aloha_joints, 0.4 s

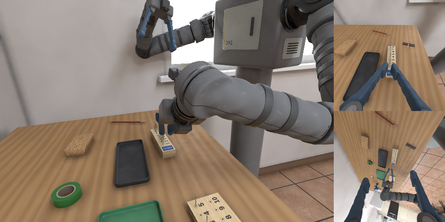R joints 66 34 -32 135 -149 141 -66, 413 -97 1141, 32 42 -85, -93 -4 -37, 124. L joints 31 32 -25 95 -124 108 -111, 505 117 897, -10 -78 -62, -95 25 -17, 9. Camera 729 560 1128, -43 -84 -33, -88 47 -5
[0.549, 0.564, -0.430, 1.652, -2.169, 1.893, -1.929, 0.07, 1.154, 0.597, -0.561, 2.353, -2.607, 2.456, -1.160, 1.00]

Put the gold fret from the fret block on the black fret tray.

[0.555, 0.553, -0.454, 1.642, -2.185, 1.881, -1.926, 0.08, 1.152, 0.597, -0.559, 2.353, -2.606, 2.455, -1.161, 1.00]
